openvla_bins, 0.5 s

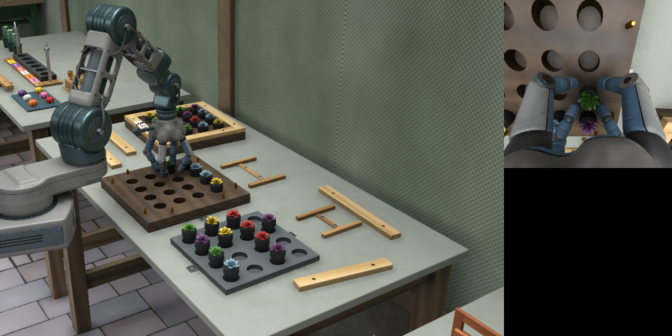R -251 -4 2025, -1 91 42, 18 -41 89, 54, tips 0 -37 158, 36 0 158, 0 36 158, -36 0 157. Base. Camera 894, 1 -91 -42

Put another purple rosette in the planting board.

132 105 112 128 128 128 88 128 128 128 128 128 128 128 127 128 128 128 128 128 128 128
